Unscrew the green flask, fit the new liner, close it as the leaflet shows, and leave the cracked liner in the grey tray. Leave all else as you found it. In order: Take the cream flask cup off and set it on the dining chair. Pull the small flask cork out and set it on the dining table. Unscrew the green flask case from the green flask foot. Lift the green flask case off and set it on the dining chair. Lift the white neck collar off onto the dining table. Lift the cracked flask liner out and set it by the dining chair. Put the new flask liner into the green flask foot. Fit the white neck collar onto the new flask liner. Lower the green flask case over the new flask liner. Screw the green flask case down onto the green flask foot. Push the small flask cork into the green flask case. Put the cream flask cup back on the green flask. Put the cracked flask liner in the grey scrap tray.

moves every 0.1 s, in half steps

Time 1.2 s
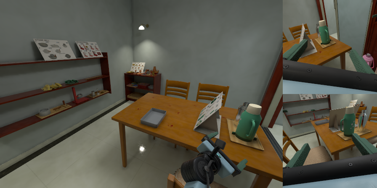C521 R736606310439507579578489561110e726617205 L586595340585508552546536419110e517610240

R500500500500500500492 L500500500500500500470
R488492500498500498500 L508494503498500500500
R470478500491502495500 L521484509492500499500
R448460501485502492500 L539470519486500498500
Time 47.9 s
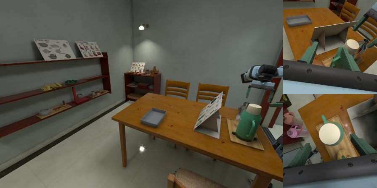C521 R704590440474593473428500569102e749567520 L684577397468542585594504534060e763590320

R497510496 L531518488483532496500
L530518486483530494500
L530520484483530494500
R500500500 L530520484483532494500
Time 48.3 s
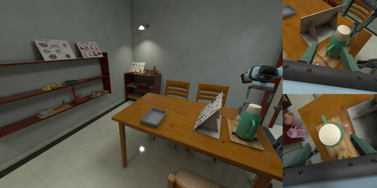C521 R704590439474593473428500569102e749567520 L691582394490553584599503510060e760586319

L528518484483532494500
L526514486485526496500
L521512489488520498500
L511508494494512497500
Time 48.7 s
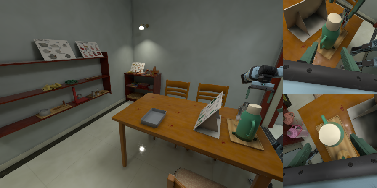C521 R704590440474593473428500569102e749567520 L696584391506561579600501492060e757582320

L504502497
hold
hold
R495512497
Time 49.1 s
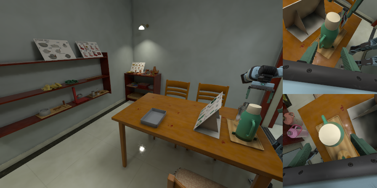C521 R703591439474593473428500569102e749567520 L696585391507561579600500491060e756582320

R493526493
R488544488
R484554486
R486552486
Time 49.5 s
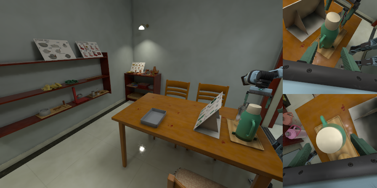C521 R701601437474593473428500569102e749571518 L696585391507561579600500491060e756582320

R488542488
R490534489
R493530491
R493522495
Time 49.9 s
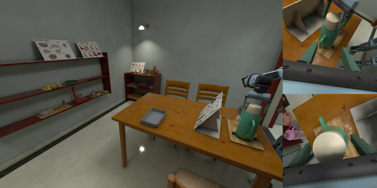C521 R699608434474593473428500569102e750574515 L696585391507561579600500491060e756582320

R495514497
R500506498
hold
R500500500
